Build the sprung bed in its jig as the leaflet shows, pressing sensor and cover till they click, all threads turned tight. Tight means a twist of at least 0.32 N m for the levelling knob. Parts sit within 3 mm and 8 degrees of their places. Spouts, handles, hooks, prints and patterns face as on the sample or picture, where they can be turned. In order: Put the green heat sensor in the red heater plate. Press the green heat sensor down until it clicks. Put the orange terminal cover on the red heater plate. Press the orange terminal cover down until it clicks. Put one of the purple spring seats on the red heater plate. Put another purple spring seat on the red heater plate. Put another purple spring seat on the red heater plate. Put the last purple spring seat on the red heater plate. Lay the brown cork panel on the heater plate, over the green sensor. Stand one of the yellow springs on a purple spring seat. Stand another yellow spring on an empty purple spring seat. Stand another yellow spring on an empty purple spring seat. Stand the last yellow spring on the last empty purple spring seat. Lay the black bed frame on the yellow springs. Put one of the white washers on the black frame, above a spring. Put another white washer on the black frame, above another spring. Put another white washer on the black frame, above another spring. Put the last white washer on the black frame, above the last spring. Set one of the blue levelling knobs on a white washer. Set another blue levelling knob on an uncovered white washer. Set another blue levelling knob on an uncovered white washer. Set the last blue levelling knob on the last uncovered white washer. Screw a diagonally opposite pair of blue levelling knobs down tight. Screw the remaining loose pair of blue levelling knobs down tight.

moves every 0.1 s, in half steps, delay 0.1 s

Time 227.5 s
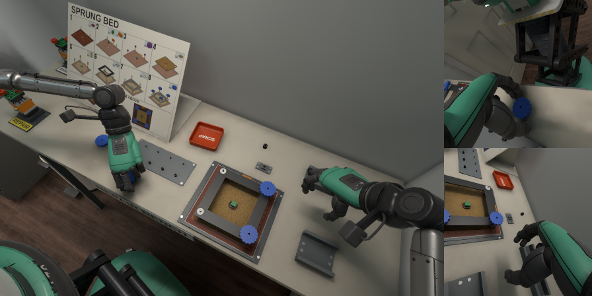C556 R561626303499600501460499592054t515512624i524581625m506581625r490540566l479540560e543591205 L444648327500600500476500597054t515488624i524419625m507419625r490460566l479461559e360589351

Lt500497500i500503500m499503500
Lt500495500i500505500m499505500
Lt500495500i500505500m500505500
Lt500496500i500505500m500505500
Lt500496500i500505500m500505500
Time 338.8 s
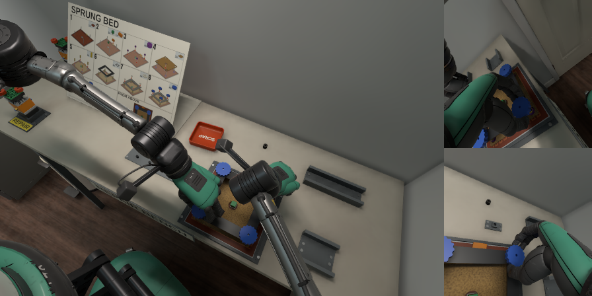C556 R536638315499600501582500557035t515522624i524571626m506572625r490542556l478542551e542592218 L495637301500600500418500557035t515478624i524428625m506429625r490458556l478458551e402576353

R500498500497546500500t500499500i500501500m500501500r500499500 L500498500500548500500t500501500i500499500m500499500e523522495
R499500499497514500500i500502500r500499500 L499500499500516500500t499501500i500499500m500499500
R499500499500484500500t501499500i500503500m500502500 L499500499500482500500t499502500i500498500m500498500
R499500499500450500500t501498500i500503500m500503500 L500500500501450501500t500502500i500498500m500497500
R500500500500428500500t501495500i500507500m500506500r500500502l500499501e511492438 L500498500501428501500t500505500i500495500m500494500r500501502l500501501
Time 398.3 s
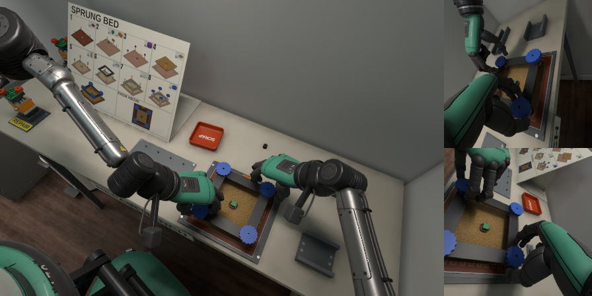C556 R536638315500600501431499573049t515515624i524578625m507579625r490540566l478539559e543586217 L496638301501600500403501476038t515481624i524428625m506428625r490459566l478461559e409567349

Lt500487498i499505499m500504499r500500498l500500499
Lt502475494i498511498m500509497r500500497l501500497
Lt503468490i498515496m500514495
Li498515496r500500497l501499497
Lt503469490i498517496m499515495r500500497
L500498500500512500500l500500498
L500498500500534500500i498516496r500500497l500500498
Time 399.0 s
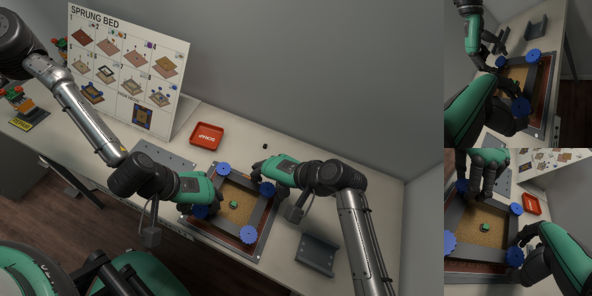C556 R536638315500600501431499573049t515515624i524578625m507579625r490540566l478539559e543586217 L495638301501600500403501476034t515478624i524429625m506429625r490459562l479460555e409567349

L500500500500550500500e474498508
L499500499500556500500t501469490m501512496r500500497l500499498
L500500497499556501500
L500500497499556501500t494470490i499518495r499499498l500499498
L500500497499550499500
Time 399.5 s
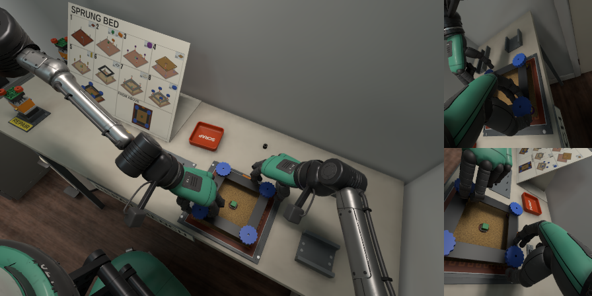C556 R536638315500600500431499573049t515515624i524578625m507579625r490540566l478539559e543586217 L496638301500600500401500517033t522477624i523428625m505431624r491460558l479459553e404567351

L500498497500536497500t492470490l500499499
L500498497501526499500i498517495r500499499
L499498496500522500500e501508501
L499498496500520500500t490470489r500499499
L500500497500520500500
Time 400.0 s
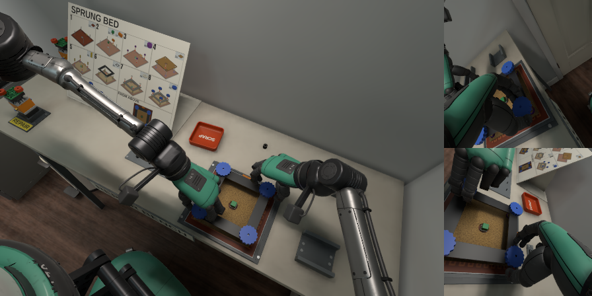C556 R536638315500600500431499573049t515515624i524578625m507579625r490540566l478539559e543586217 L496638301501600500411501545033t522478624i523429625m505431624r490458556l478458551e403571352

L499498499500522500500
L499498499500522500500t489469489r500499499
L500500500500496500500
Lt488470490
hold
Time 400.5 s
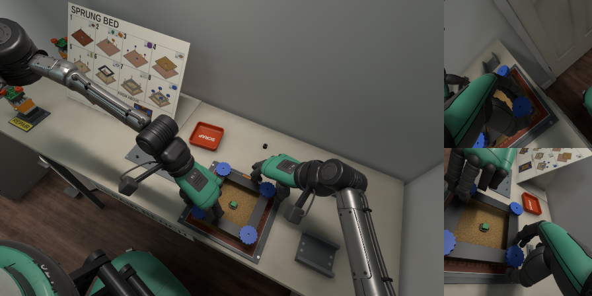C556 R536638315500600500431499573049t515515624i524578625m507579625r490540566l478539559e543586217 L496638301500600500416501554033t519478624i523429625m505431624r490457556l478458551e403573352

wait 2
Rt500501500i500499500m500499500 Lt495477493i499512497m501509497
Lt497492498i500504499m500503499
Lt500501500i500499500m500499500
Lt499501500i500499500
Lt498501500i500499500m500498500
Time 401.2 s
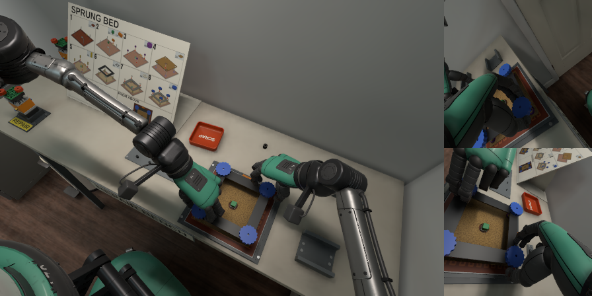C556 R536638315500600501431499573048t515515624i524578625m507578625r490540566l478539559e543586217 L496638301501600500414501552036t519480624i524428625m505430625r490457556l478458551e403572352

Lt499501500i500498500m500497500
Lt498506500i500494500m500494500r500501501l500501501
Lt498506500i500495500r500501502l500500503
Lt498503500i500498500m501496500r500501505l500501503
Lt498500500r500501504l501502506
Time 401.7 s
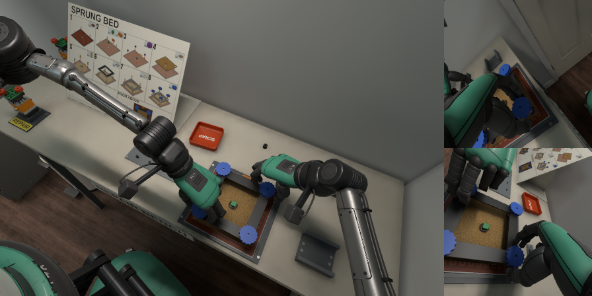C556 R536638315500600501431499573048t515515624i524578625m507578625r490540566l478539559e543586217 L496638301501600500415501553048t517486624i524422625m505424625r490458557l478459553e403573352

R500496500 L499496499t499498500r500501506l500501503
R501482499500502500500 L497482500r500501505l500500503
R507466496500504500500 L494466503500496500500r500501504l500500502
R522456488500516500500 L478456509500484500500r500500502
R537454482500528500500 L461452517500472500500r500500501
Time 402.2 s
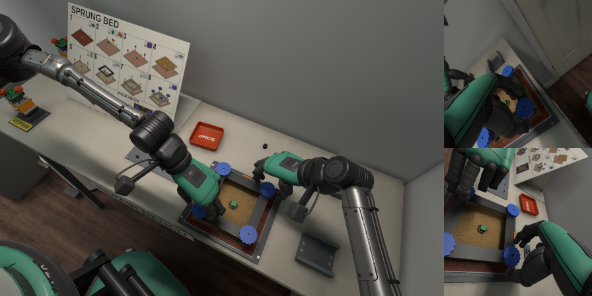C556 R538634315500600500433499574048t515515624i524578625m507578625r490540566l478539559e543585216 L495633301501600500414501550047t515484624i524422625m506422625r490460565l478460558e401571352

R546450476500534500500 L452448522500466500500r500500501l501500501e434460499
R548448475500534500500 L450448522500466500500e434458493
R546452476500534500500 L452450522501466501500l501501501e438466492
R543458479500532500500 L457456521501468501500
R535468484500524500500 L467466517500476500500
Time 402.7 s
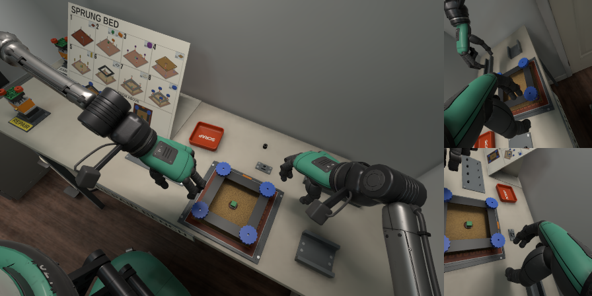C556 R550621309500600501459499591048t515515624i524578625m507578625r490540566l478539559e543580207 L482620307501600500402501522047t515484624i524422625m506422625r490460566l479461560e385562352

R523476490500516500500 L478476512500484500500
R512488495 L488488505
hold
R500500500
hold
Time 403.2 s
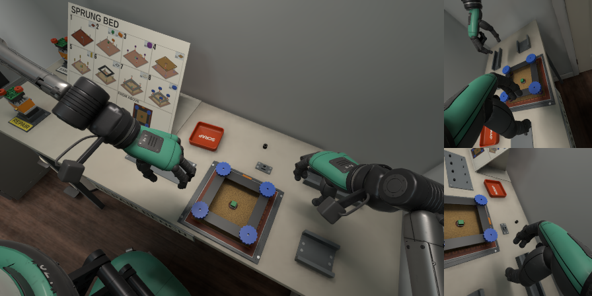C556 R554617307500600501468499595048t515515624i524578625m507578625r490540566l478539559e543579204 L478616309501600500401501512047t515484624i524422625m506422625r490460566l479461560e378560351

hold
L500500500
hold
R499500499
hold
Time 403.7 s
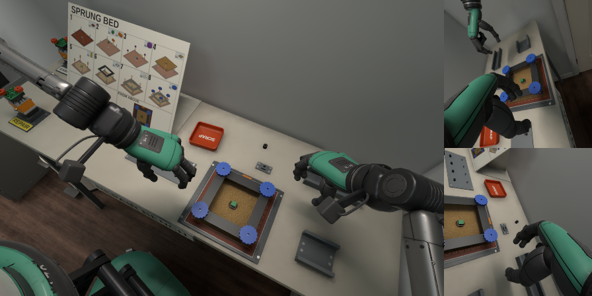C556 R554617307500600501468499595048t515515624i524578625m507578625r490540566l478539559e543579204 L478616309501600500401501512047t515484624i524422625m506422625r490460566l479461560e378560351

hold
hold
hold
hold
hold
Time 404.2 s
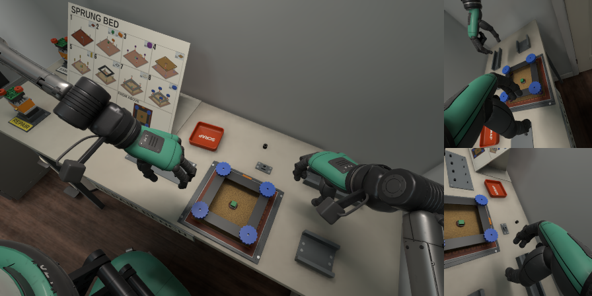C556 R554617307500600501468499595048t515515624i524578625m507578625r490540566l478539559e543579204 L478616309501600500401501512047t515484624i524422625m506422625r490460566l479461560e378560351

done
